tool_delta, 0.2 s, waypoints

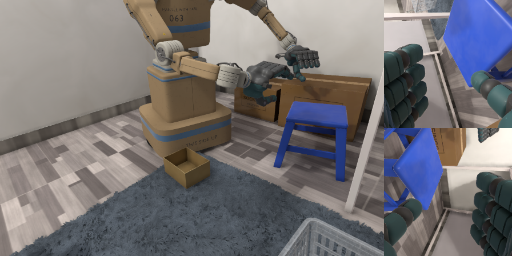R 325 282 942, 80 32 50, 30 -95 13, 74, tips 0 -51 181, 43 48 184, 14 48 184, -14 48 184, -43 48 184. L 588 307 1264, 7 47 -88, -4 88 47, 65, tips 0 47 180, 43 -44 183, 14 -44 183, -14 -44 183, -43 -44 183. Camera 739, -3 43 90, 100 7 0

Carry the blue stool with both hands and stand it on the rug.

R500479506500500500501t500499500i500500500m500500500r500500500l500500500 L500519510500500500501t500501500i500500500m500500500r500500500l500500500
